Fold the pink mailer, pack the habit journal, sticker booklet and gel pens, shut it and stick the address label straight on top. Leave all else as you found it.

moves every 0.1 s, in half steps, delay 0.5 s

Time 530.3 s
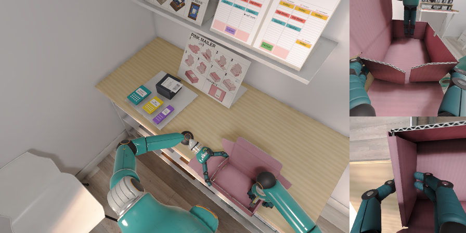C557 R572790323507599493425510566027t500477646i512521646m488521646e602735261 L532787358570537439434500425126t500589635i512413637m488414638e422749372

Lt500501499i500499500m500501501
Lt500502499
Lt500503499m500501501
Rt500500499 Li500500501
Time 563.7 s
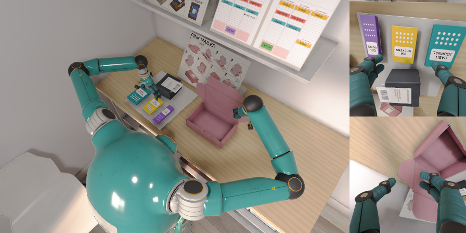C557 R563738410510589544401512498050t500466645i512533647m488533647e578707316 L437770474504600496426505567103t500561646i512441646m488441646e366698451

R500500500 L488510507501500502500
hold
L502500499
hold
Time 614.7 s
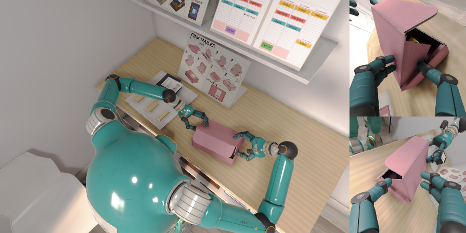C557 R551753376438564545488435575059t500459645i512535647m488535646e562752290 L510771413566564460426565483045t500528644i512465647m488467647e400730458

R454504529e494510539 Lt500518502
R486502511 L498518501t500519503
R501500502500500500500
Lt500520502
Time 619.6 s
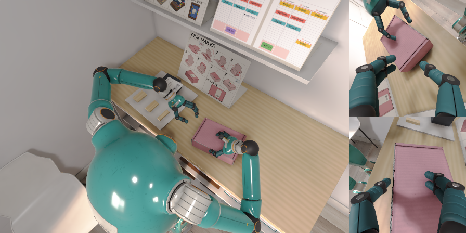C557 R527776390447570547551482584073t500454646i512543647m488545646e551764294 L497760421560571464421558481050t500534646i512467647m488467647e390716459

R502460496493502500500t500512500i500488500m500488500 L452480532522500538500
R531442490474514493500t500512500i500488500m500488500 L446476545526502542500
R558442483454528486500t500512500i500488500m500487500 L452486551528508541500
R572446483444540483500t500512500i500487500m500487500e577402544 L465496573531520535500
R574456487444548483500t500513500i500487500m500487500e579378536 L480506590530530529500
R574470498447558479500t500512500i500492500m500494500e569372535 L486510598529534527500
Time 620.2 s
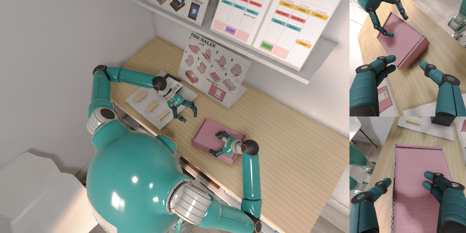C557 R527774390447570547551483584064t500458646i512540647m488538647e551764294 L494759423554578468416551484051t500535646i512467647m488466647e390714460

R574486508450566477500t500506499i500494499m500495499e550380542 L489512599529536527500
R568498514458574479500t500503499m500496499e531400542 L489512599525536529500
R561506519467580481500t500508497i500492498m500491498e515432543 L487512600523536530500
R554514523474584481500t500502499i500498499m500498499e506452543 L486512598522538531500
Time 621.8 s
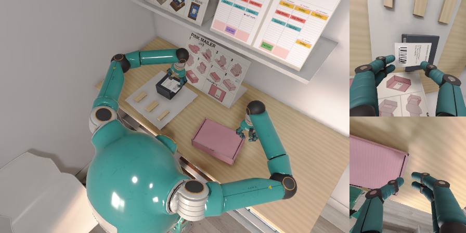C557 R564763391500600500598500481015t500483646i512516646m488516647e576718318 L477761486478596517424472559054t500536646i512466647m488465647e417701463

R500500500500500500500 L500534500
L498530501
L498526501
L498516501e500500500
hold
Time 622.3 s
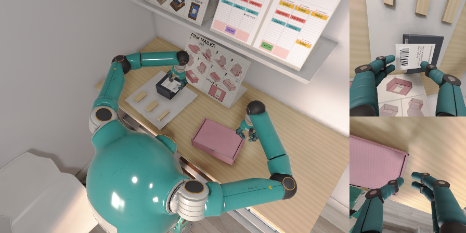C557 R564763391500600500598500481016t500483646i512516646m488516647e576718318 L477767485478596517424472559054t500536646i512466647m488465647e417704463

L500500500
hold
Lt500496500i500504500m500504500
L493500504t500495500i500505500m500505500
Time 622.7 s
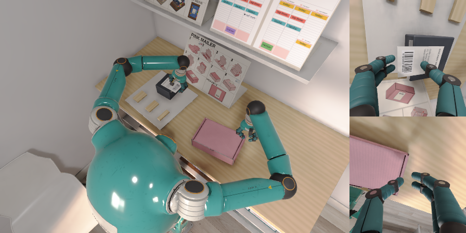C557 R564763391500600500598500481016t500483646i512516646m488516647e576718318 L477773486478596517424472559054t500536646i512466647m488465647e418707462

L489500509t500495500i500505500m500505500
L493496507t500495500i500506500m500505500
L497494502t500495500i500506500m500505500
L500492500t500494500i500506500m500505500
L500492500t500494500i500506500m500505500
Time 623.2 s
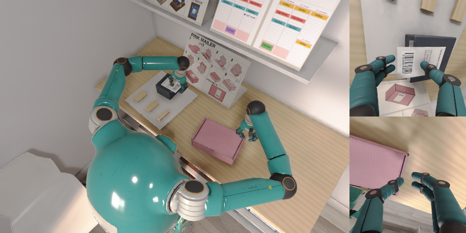C557 R564763391500600500598500481016t500483646i512516646m488516647e576718318 L477774486478596517424472559052t500535646i512466647m488465647e418706462

L498492501t500494500i500506500m500505500
L498494501t500494500i500506500m500505500
L500494500t500494500i500506500m500505500
L500492500t500494500i500506500m500505500
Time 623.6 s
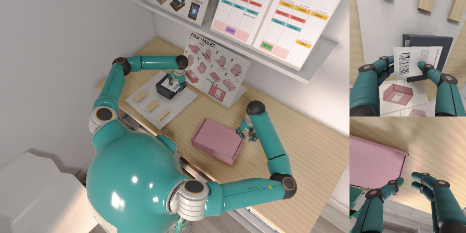C557 R564763391500600500598500481016t500483646i512516646m488516647e576718318 L476773487478596517424472559040t500529646i512473647m488472647e416706463

L500492500t500494500i500506500m500505500
L500492500t500495500i500506500m500505500
L498492501t500495500i500506500m500505500
L498492501t500495500i500506500m500505500
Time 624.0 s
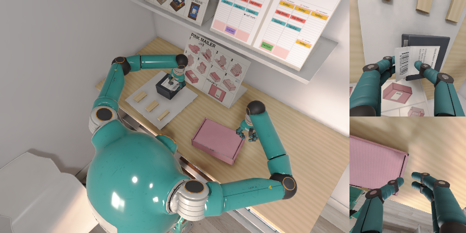C557 R564763391500600500598500481016t500483646i512516646m488516647e576718318 L475772487478596517424472558026t500522646i512480647m488477647e416705463

L500494500t500495500i500506500m500505500
L500494500t500495500i500506500m500505500
Lt500495500m500505500
Lt500498500i500502499m500505500
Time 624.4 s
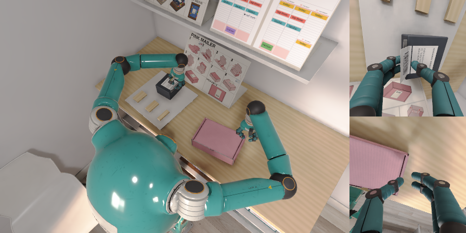C557 R564763391500600500598500481016t500483646i512516646m488516647e576718318 L475770487478596517424472559013t500515646i512487647m488483647e416704463

Lt500500499m500506500
Lt500495498i500506498m500502499
Lt500488495i500511496m500505497
Lt500483492i500514494m500509495
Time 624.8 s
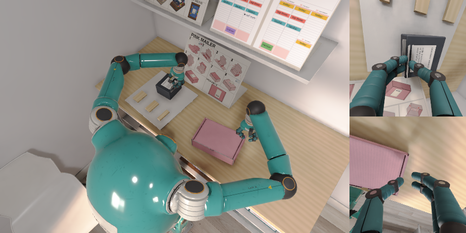C557 R564763391500600500598500481016t500483646i512516646m488516647e576718318 L475769487478596517424472559001t500509646i512493647m488489647e415704463

Lt500483491i500515493m500510494
Lm500511495
hold
hold
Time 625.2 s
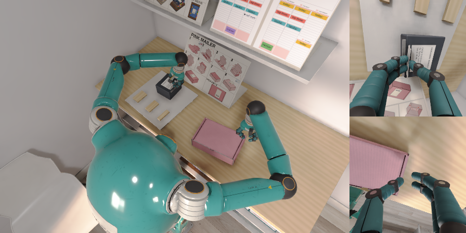C557 R564763391500600500598500481016t500483646i512516646m488516647e576718318 L475769487478596517424472559000t500509646i512494647m488493647e415704463

L494480506498500497500
L487460510496500493500
L482452513495500492500
L481454514492500491500
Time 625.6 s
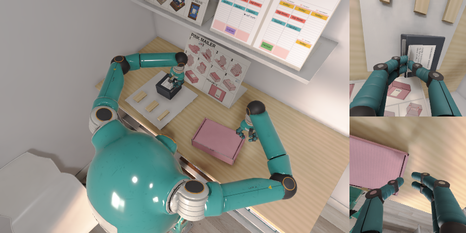C557 R564763391500600500598500481016t500483646i512516646m488516647e576718318 L475769487478596517424473558000t500506645i512494647m488494646e415704463

L480452517490500487500
L475450520488500484500
L470446523486500481500
L470444521486502481500
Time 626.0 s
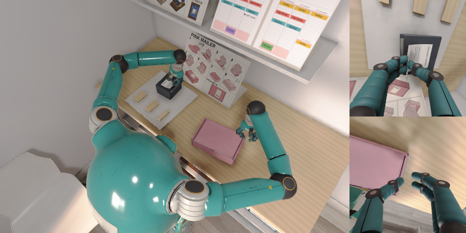C557 R564763391500600500598500481016t500483646i512516646m488516647e576718318 L474764488481597515423475559000t500506645i512494647m488494646e413702463

L487452501492508484500
L509466476500516486500
L534486446510526489500e483486496
L553502422516532492500
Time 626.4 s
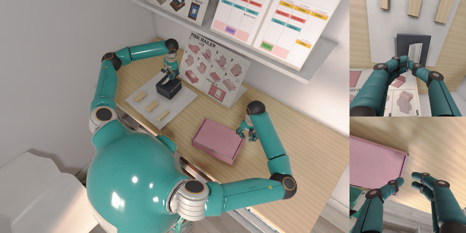C557 R564763391500600500598500481016t500483646i512516646m488516647e576718318 L470754491490599508421487560000t500506645i512494647m488494646e405697463

L561508413519536493500
L564506410519536493500
L563506412520536495500
L564508413521536496500
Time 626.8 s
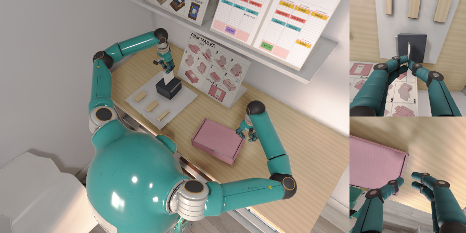C557 R564763391500600500598500481016t500483646i512516646m488516647e576718318 L467744491503600503425501566000t500506645i512494647m488494646e397694462

L564508413522536498500
L563508412523534500500e574502501
L563508412522534501500
L561508413523534502500
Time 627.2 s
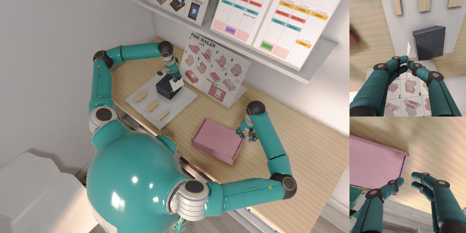C557 R564763391500600500598500481016t500483646i512516646m488516647e576718318 L479745474510598514444494582000t500506645i512494647m488494646e399693462

L561510413525534503500
L563510412525532503500
L563508412524532504500
L561508413525532506500
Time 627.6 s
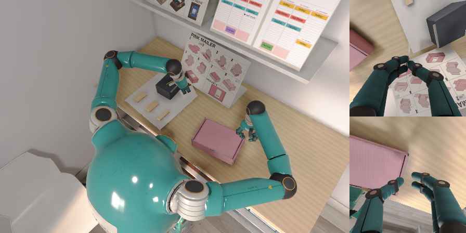C557 R564763391500600500598500481016t500483646i512516646m488516647e576718318 L493747455518595527467479592000t500506645i512494647m488494646e412695463

L561508413528532506500
L563510412529530508500
L563510412527530509500e605472418
L561510413528528511500e598460408
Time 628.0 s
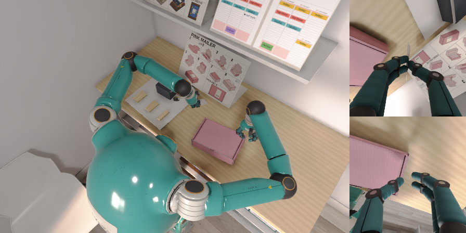C557 R564763391500600500598500481016t500483646i512516646m488516647e576718318 L507749436524589539491462592000t500506645i512494647m488494646e434696459

R500500500 L561508413530528510500i500516492m500510495e589472400
L555510419527526509500
L535504450515518505500
L511502484504506502500
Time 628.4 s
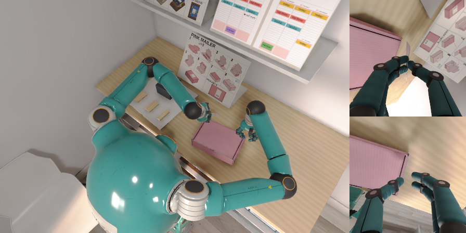C557 R564763391500600500598500481016t500483646i512516646m488516647e576718318 L520750418530581550514444582000t500506645i512494647m488494646e458696447

L500500500
hold
L500504500
L500524504500502500500
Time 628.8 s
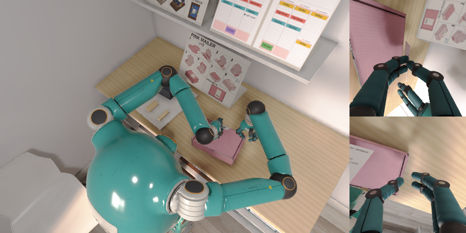C557 R564762391500600500598500481016t500483646i512516646m488516647e576718318 L533752399535571560534430563000t500506645i512495647m488493646e477690426

L498544508
L493546500
L490538487
L489534479
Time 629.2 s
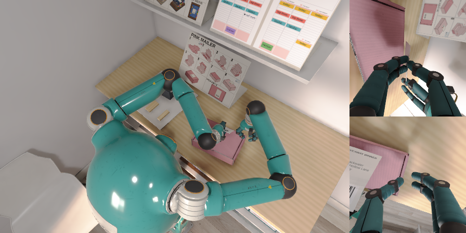C557 R564763391500600500598500481016t500483646i512516646m488516647e576718318 L535752397536571561536429561000t500506645i512495647m488493646e478690424

R498500501 L489532479498500501500
R483504511 L489532483495500503500
R465508524 L492532486493500504500
R440514540e489494547 L494530490490500504500
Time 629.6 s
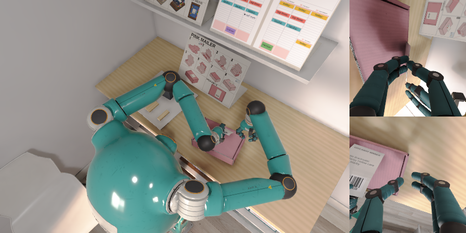C557 R564763391500600500598500481016t500483646i512516646m488516647e576718318 L534759398537571561537429560000t500506645i512495647m488493646e478695424

R421518551e484494564 L495526492490500504500
R411518558e474508575 L498514497493500504500
R415520553 L499506498
R447510533 L500498500500500500500
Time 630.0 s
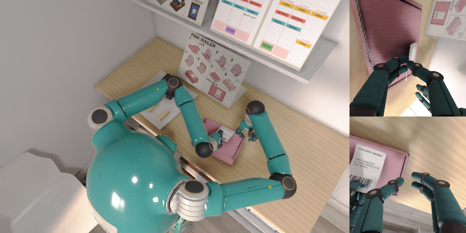C557 R562763392500600500598500481016t500483646i512516646m488516647e576718319 L532767394536572560537430561000t500506645i512495647m488493646e480700422

R481504512
hold
R502500499
hold
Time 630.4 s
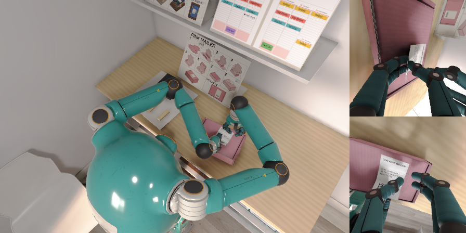C557 R547767402500600500598500481016t500483646i512516646m488516647e572719332 L531772392534576555539435565000t500506645i512495647m488493646e480703422

hold
hold
R502498499
hold
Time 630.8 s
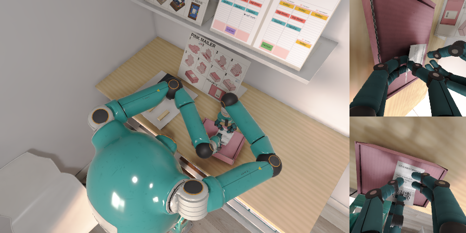C557 R540768407500600500598500481016t500483646i512516646m488516647e569720338 L531772392534576555539435565000t500506645i512495647m488493646e480703422

hold
hold
R500520500
R500536500
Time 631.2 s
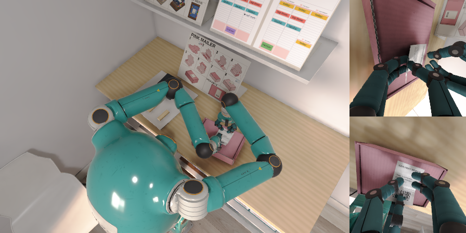C557 R540768407500600500598500481016t500483646i512516646m488516647e569720338 L531772392534576555539435565000t500506645i512495647m488493646e480703422

R500538500
R500526500
R500520500 L499500498
R500514500
R500510500
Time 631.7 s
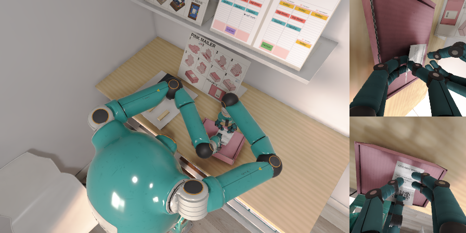C557 R540769407500600500598500481016t500483646i512516646m488516647e569721338 L531772392534576555539435565000t500506645i512495647m488493646e480703422

Rt500499500
hold
hold
hold
